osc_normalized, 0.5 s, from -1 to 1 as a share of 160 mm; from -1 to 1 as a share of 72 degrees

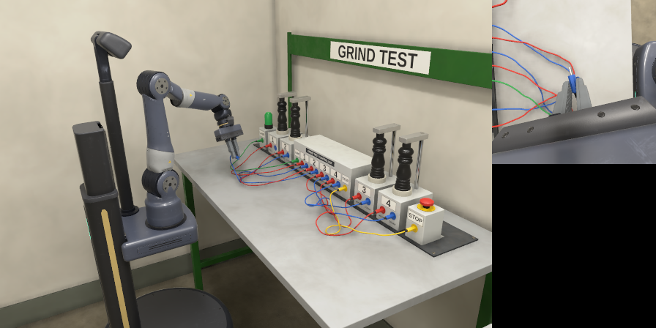R 390 29 979, 8 -42 -90, -98 -22 1, 11. Base. Camera -246 -1477 1581, 38 85 -37, 90 -43 -5

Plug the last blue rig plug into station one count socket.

[0.571, 0.621, -0.013, 0.005, 0.002, 0.514, 1.00, 0.000, 0.000, 0.000]
